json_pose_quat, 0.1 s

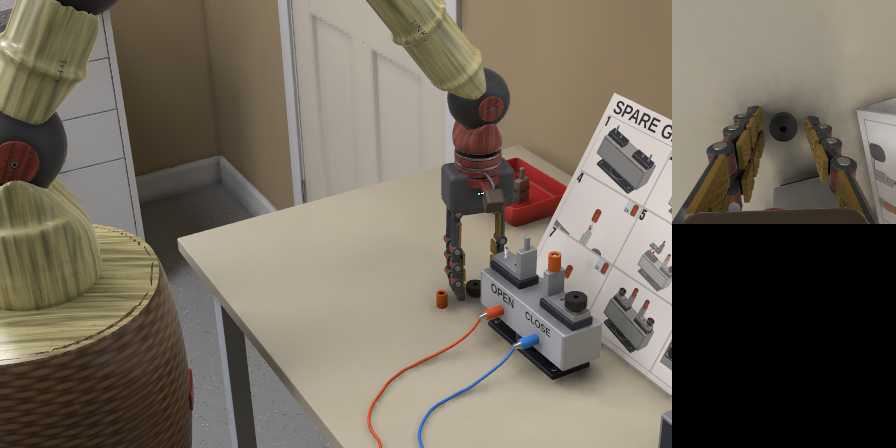R 617 126 28, -1 0 -100, 100 9 -1, 42. Base. Camera 308 -1229 871, 7 88 -47, 99 -11 -5
{"arm": {"position": [0.617, 0.126, 0.028], "rotation": [0.002, -0.675, -0.737, 0.003], "gripper": 0.042}, "base": [0.000, 0.000, 0.000]}

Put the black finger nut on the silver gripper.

{"arm": {"gripper": 0.015}}
